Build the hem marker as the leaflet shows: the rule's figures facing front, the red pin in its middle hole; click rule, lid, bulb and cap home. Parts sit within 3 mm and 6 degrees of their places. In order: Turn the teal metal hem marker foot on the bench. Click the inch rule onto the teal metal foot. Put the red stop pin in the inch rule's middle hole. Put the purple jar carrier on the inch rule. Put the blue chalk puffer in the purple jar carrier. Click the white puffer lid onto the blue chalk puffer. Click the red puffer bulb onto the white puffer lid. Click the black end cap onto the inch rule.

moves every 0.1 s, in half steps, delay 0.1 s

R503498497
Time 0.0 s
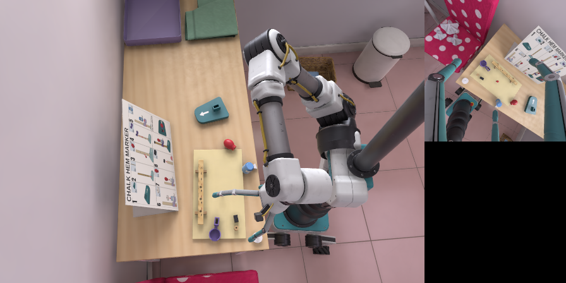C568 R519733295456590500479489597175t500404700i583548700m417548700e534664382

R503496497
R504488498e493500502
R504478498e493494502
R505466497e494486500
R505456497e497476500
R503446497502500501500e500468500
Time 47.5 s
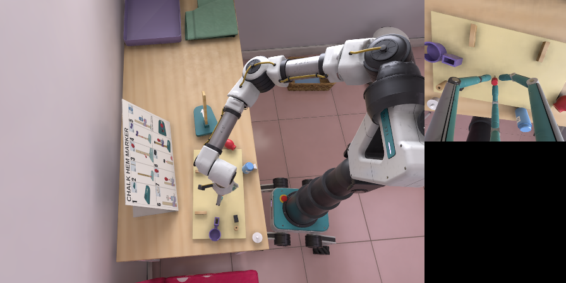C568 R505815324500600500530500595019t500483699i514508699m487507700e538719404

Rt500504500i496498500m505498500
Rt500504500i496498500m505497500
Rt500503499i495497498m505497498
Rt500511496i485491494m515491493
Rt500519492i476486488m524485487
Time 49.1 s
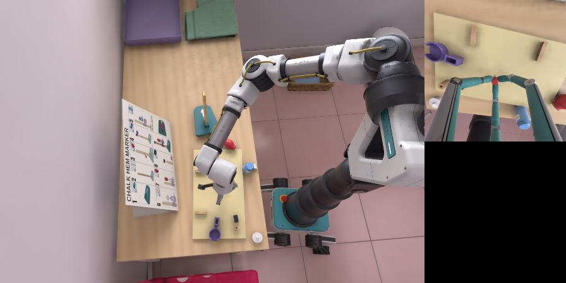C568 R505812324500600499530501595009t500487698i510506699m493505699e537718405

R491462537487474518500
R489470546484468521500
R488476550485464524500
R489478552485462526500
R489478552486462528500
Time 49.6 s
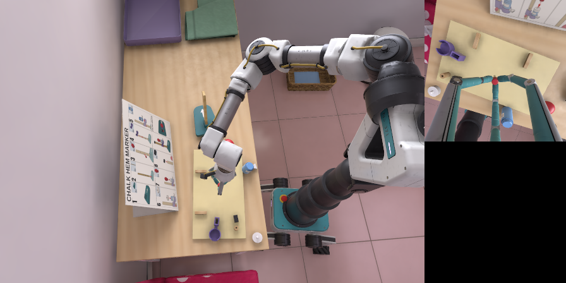C568 R502803331489599490512511599009t500487698i510506699m493505699e541712420

R488478553488464529500
R491480553488464529500
R494482556489464530500
R495482557491464532500t500519493i475483487m525483487
R498484560492466533500
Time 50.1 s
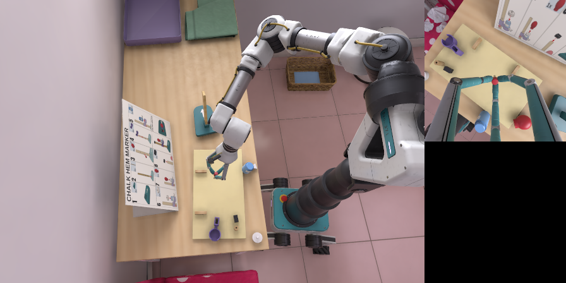C568 R498799342473593476482520596009t500487698i510506699m493505699e552706437

R501484565490472536500e576458577
R506486575487476536500
R513486586483482538500
R519488594478486540500
R525492599477488541500
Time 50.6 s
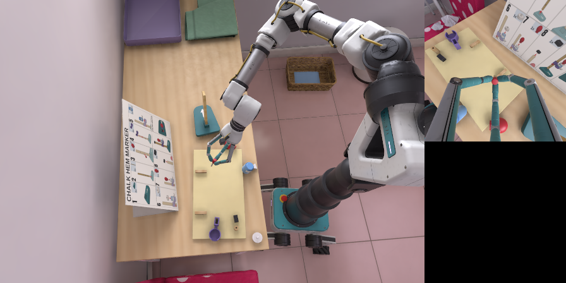C568 R497795355457582462458519589009t500487698i510506699m493505699e568698453

R529494603477488541500
R528498602479490542500
R527498596479492542500
R527502588481498542500e575500518
R524502579484506542500e566518507
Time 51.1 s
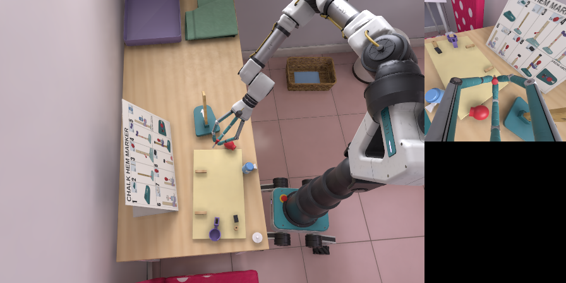C568 R501793376440560447446518582009t500487698i510506699m493505699e589691464

R519506572489516543500
R513506567493524542500
R511510563494530540500i475482487m524482487
R508510560494532540500
R508514558494532540500
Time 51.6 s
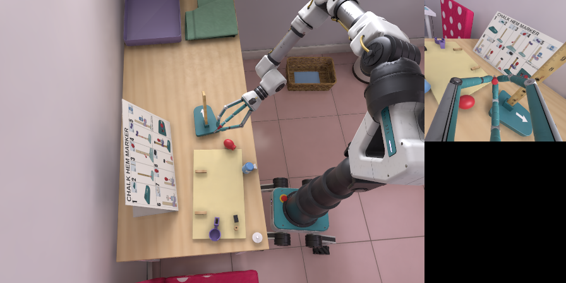C568 R503793391421535450450510586009t500487698i510505699m493504699e601697464

R505514555494532540500
R505514552495530539500
R505514549497530537500
R506512542496526531500
R505510534496522526500
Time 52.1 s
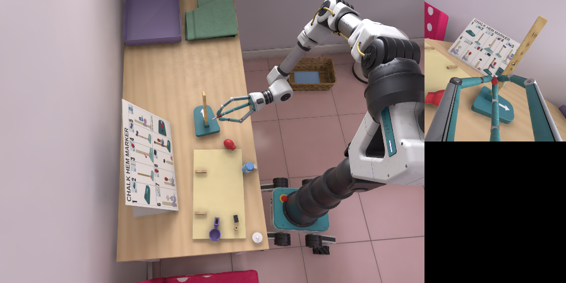C568 R503795405406509468468502595009t500486698i510505699m493504699e606711458

hold
R502500507
R502498501500504503500
hold
hold
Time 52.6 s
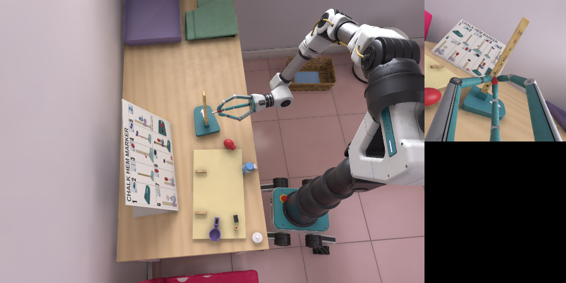C568 R503796410403498477477501597009t500486698i510505699m493504699e607718453

hold
R488496495501500498500
R475496492
R467494489500502497500
R470496489
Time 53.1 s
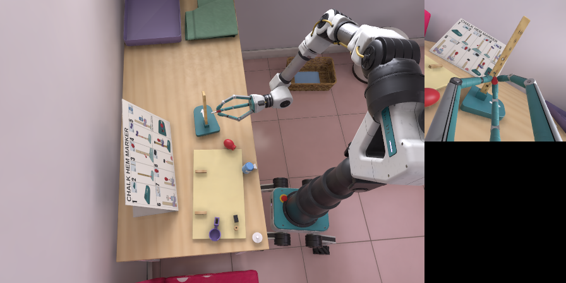C568 R501796410403498477477500597009t500486698i510505699m493504699e607719453

R473496492
R477496493501500498500
R484496494
hold
hold
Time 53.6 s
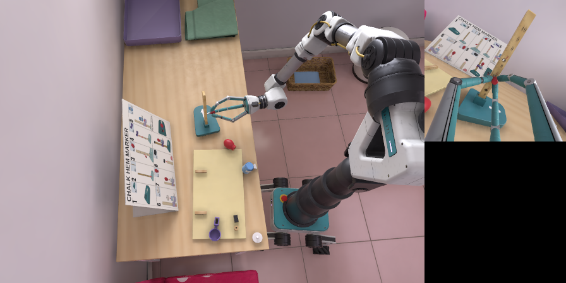C568 R495796408402500478478501598009t500486698i510505699m493504699e604720452

hold
R493498496
R484498494
R478498491
R478498491
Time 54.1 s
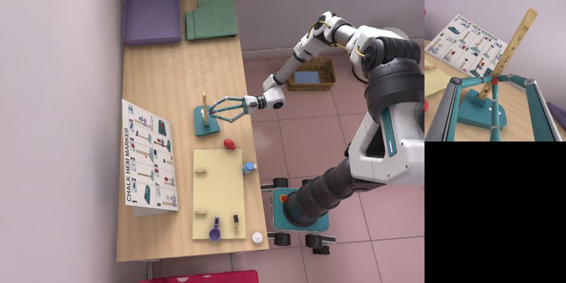C568 R493796408402500478478501598009t500486698i510505699m493504699e604720452

R485498492
hold
hold
Rt500515495i481486490m517486491
Rt500505498i493495497m506495497
Rt500499500i501500500m499500500
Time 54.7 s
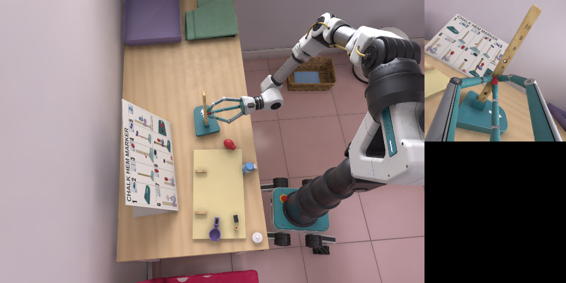C568 R491796407402500478478501598009t500486698i510505699m493504699e603721451

Rt500499500i501501500m499501500
Rt500499500i501501500m499501500
Rt500498500i501501500m498501500
Rt500494500i506503500m493503500
Rt500493500i507504500m489506500
